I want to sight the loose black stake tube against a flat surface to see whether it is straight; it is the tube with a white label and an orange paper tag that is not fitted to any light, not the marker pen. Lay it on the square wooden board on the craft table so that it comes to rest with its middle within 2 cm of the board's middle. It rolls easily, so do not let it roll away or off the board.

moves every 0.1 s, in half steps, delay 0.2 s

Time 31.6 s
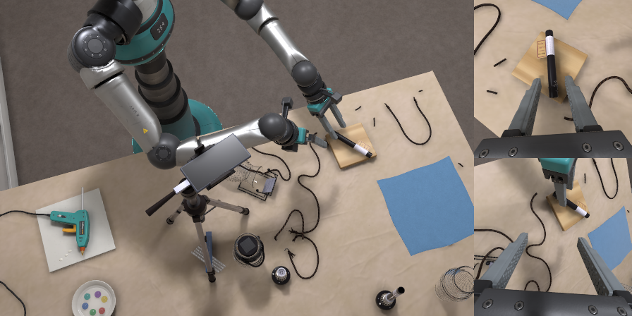C568 R537858405546587517588459474080e443808381 L559878425547579460440495420047e495829507

L486446512
L489460508
L494474503
hold
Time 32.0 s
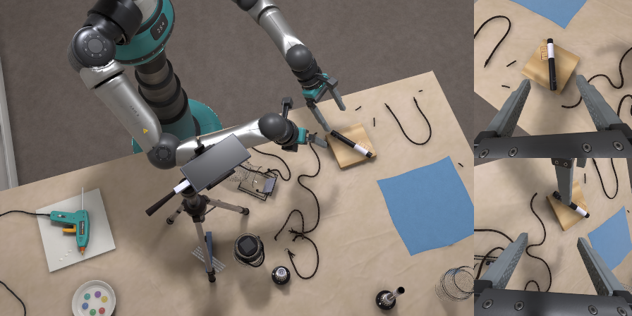C568 R537858405546587517588459474080e443808381 L556866428547579460440495420079e496828511

hold
L500500500
hold
hold
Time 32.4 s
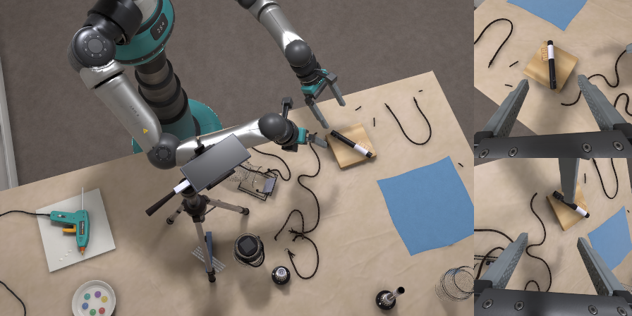C568 R537858405546587517588459474080e443808381 L555863428547579460440495420080e497827512

hold
hold
hold
hold
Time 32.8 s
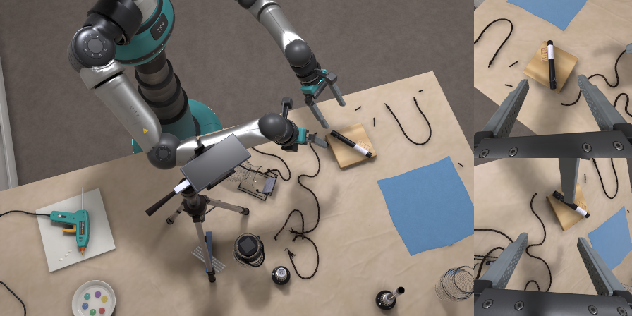C568 R537858405546587517588459474080e443808381 L555863428547579460440495420080e497827512

hold
hold
hold
hold
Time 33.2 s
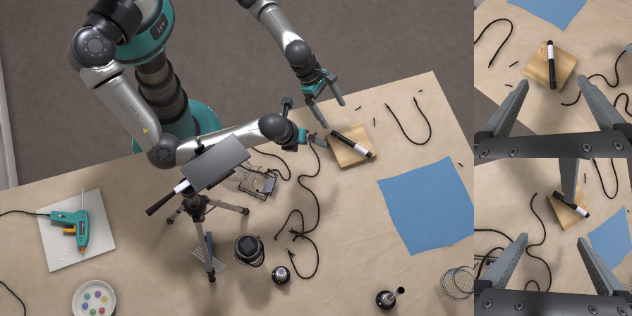C568 R537858405546587517588459474080e443808381 L555863428547579460440495420080e497827512

done
